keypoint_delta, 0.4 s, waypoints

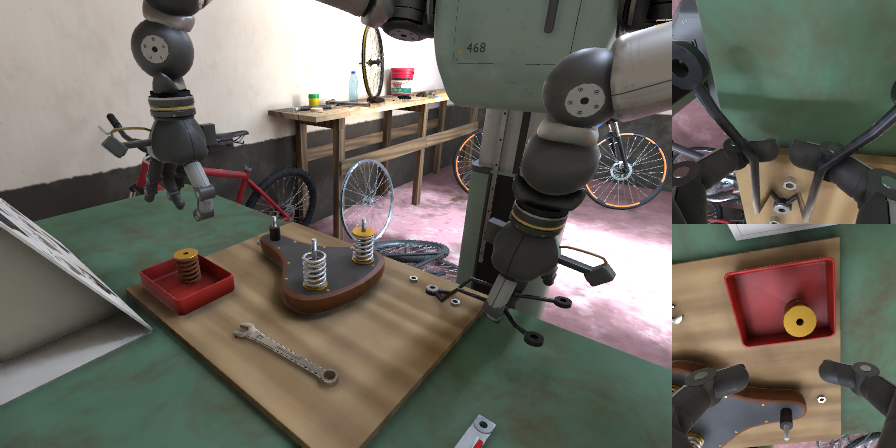R -229 226 564, 0 100 0, -71 0 71, 50, tips 0 -35 130, 23 99 132, 0 33 132, -23 101 130. L 240 336 462, -3 99 17, -71 10 -70, 6, tips 0 13 129, 23 -102 129, 0 -11 131, -23 -102 129. Base. Camera 368, 0 40 92, 100 0 0

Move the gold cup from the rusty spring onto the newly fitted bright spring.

R479544507502500496496499503t500500501i500503497m500501500r500503498 L500500500503499503497500497t500500500i500500500m500500500r500499500 B500500500
